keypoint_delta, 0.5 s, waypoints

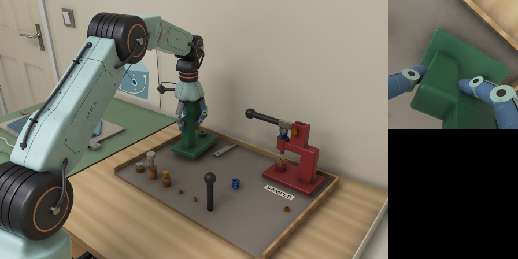R -29 531 1104, -2 100 -1, 57 2 82, 33, tips 0 -42 146, 8 9 145, -18 10 145. Base. Camera 653, -1 45 89, 100 3 0

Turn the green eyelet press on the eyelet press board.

R496484465527501509483499496t500543480i462473453m543476455 B500500500
